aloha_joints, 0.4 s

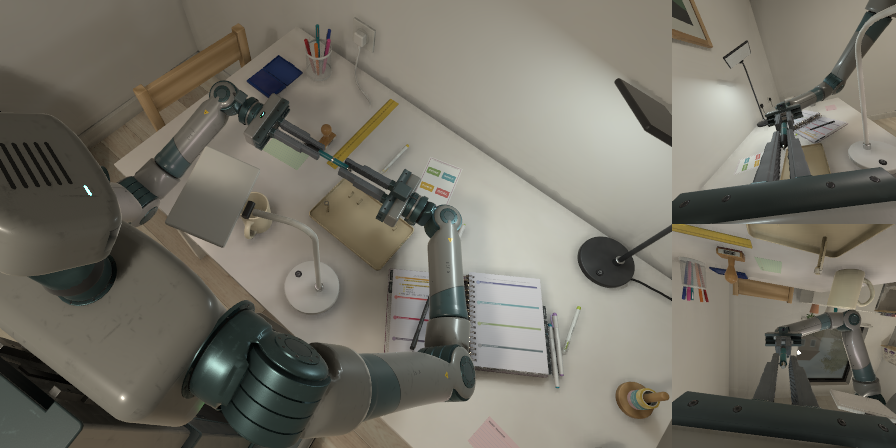R joints 28 32 -40 84 -40 63 86, 569 -48 206, -3 99 12, -100 -3 1, 19. L joints 20 16 -11 96 -81 79 -74, 568 34 216, 3 -99 -12, -99 -1 -14, 12. Torso joints 753. Base. Camera 61 -329 1120, 37 22 -90, 53 -85 1
[0.348, 0.285, -0.194, 1.674, -1.420, 1.378, -1.293, 0.10, 0.495, 0.559, -0.702, 1.462, -0.706, 1.099, 1.492, 0.15, 0.753, 0.000, 0.000, 0.000]

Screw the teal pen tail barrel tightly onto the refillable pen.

[0.357, 0.331, -0.248, 1.681, -1.382, 1.322, -0.272, 0.00, 0.412, 0.458, -0.496, 1.463, -0.886, 1.202, 0.580, 0.14, 0.752, 0.000, 0.000, 0.000]
